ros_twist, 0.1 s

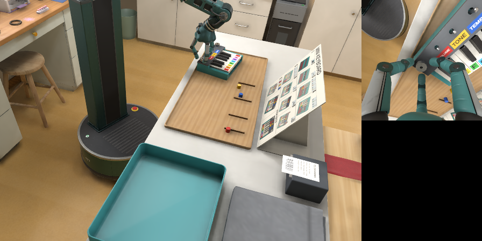R 421 203 857, 1 1 -100, 92 39 1, 40, tips 0 -28 153, 24 14 152, -24 14 153. Base. Camera 1171 -878 1575, -47 60 -65, 75 66 7

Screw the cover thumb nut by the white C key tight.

twist: {linear: {x: -0.001, y: -0.004, z: -0.003}, angular: {x: -0.02, y: 0.01, z: 2.07}}
gripper: {position: 0.040}
thumb: {thumb_x: 0.000, thumb_y: 0.000, thumb_z: 0.000}
index: {index_x: 0.000, index_y: 0.000, index_z: 0.000}
middle: {middle_x: 0.000, middle_y: 0.000, middle_z: 0.000}
cmd_vel: {linear: {x: 0.000, y: 0.000}, angular: {z: 0.00}}
